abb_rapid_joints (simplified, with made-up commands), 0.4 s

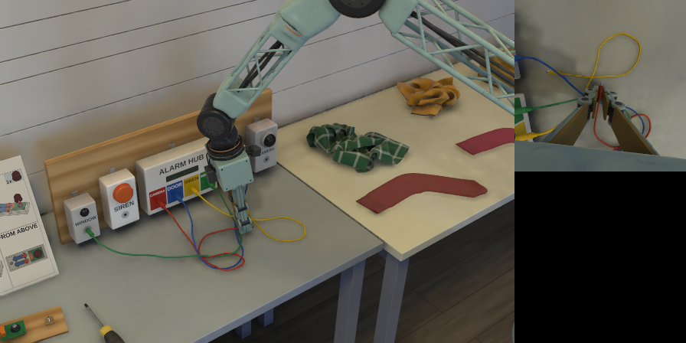R joints 57 58 87 -10 43 147, 456 -718 25, -17 5 -98, 28 96 0, 10. Torso joints 203. Camera 1257 413 1127, -50 -66 -56, -80 59 1
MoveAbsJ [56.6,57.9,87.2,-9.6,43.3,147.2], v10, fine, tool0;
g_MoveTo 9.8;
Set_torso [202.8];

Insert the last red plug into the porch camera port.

MoveAbsJ [57.0,56.1,89.2,-10.7,42.3,142.7], v50, fine, tool0;
g_MoveTo 0.0;
